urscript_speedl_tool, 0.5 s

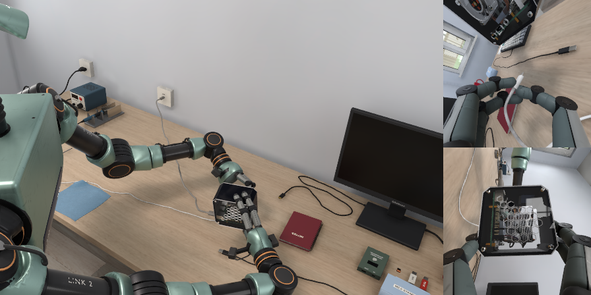R 93 727 821, -32 -8 95, -14 -98 -13, 98, tips 0 -58 146, 12 57 147, -12 57 147. L 117 805 949, 49 39 -78, -60 80 3, 0, tips 0 7 128, 12 -9 133, -12 2 128. Camera 915, 3 54 84, 100 -5 0

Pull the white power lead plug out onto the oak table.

speedl(in_tool([0.000, 0.000, 0.000, 0.00, 0.00, 0.00]), a=5) # right
rq_move(86) # right
set_thumb([0.000, 0.000, 0.000]) # right
set_index([0.000, 0.000, 0.000]) # right
set_middle([0.000, 0.000, 0.000]) # right
speedl(in_tool([-0.046, 0.091, -0.025, -0.45, -0.49, -0.22]), a=5) # left
rq_move(255) # left
set_thumb([0.000, 0.000, 0.000]) # left
set_index([0.000, 0.000, 0.000]) # left
set_middle([0.000, 0.000, 0.000]) # left
